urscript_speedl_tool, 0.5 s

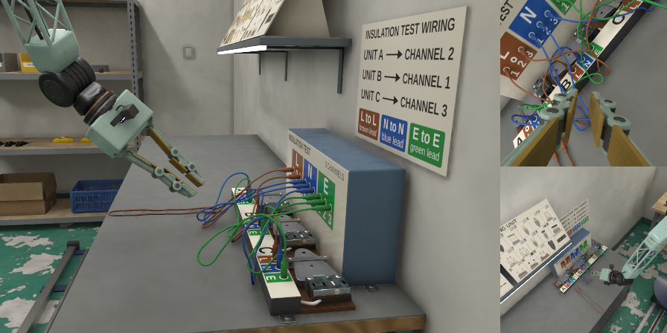R -135 280 958, 73 68 7, -51 62 -60, 21. Base. Camera 404, 0 24 97, 100 -1 0

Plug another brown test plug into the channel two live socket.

speedl(in_tool([-0.183, -0.065, -0.019, 0.05, 0.11, -1.28]), a=5)
rq_move(225)
set_base([0.000, 0.000, 0.000])
